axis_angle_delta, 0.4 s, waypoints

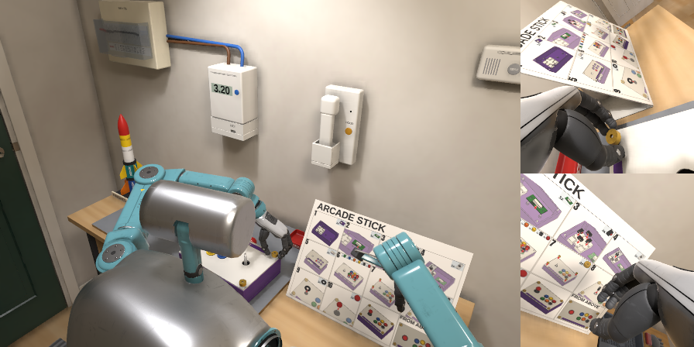R 444 -344 203, 0 0 -100, 96 -26 0, 25, tips 15 27 124, 24 67 126, 6 67 125. L 513 65 94, 0 1 -100, -42 91 1, 25, tips 15 -27 124, 24 -67 125, 6 -67 125. Base. Camera -229 -458 842, 70 54 -46, 61 -79 -1

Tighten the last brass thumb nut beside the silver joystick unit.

right position: 0.0 0.0 0.0; gripper: 2.5; thumb: 0.0 0.0 0.0; index: 0.0 0.0 0.0; middle: 0.0 0.0 0.0
left position: 0.0 -0.1 0.0; rotation: -0.02 0.00 1.00 42.6; gripper: 2.5; thumb: 0.0 0.0 0.0; index: 0.0 0.0 0.0; middle: 0.0 0.0 0.0
